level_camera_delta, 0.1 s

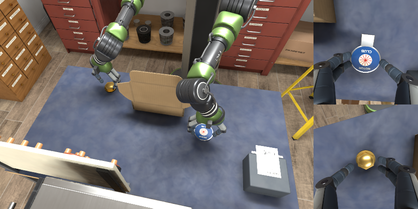R -251 721 620, 2 100 0, 94 -2 -34, 55, tips 0 -37 145, 12 36 147, -12 36 147. L 147 703 352, -2 100 0, 97 2 -25, 63, tips 0 40 144, 12 -41 146, -12 -40 146. Base. Camera 764, -3 83 56, 100 4 0

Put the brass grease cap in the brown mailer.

R500523501500500500490t500504499i500496499m500496499 L500500500500500500485t500484498i500513499m500512499 B500500500
